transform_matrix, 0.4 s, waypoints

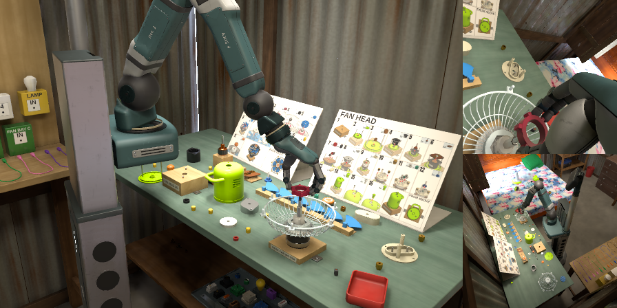R 366 -354 180, 1 -1 -100, 63 -78 1, 44, tips 15 15 124, 22 71 126, 4 77 125. Base. Camera -232 -1138 615, 43 84 -33, 89 -45 0
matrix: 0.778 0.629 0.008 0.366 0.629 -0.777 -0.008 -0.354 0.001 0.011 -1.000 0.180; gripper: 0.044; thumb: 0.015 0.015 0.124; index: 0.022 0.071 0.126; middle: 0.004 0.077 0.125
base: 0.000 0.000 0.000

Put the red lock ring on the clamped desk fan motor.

matrix: 0.777 0.629 0.007 0.367 0.629 -0.777 -0.008 -0.352 0.001 0.011 -1.000 0.140; gripper: 0.029; thumb: 0.016 0.028 0.123; index: 0.021 0.063 0.123; middle: 0.004 0.072 0.124
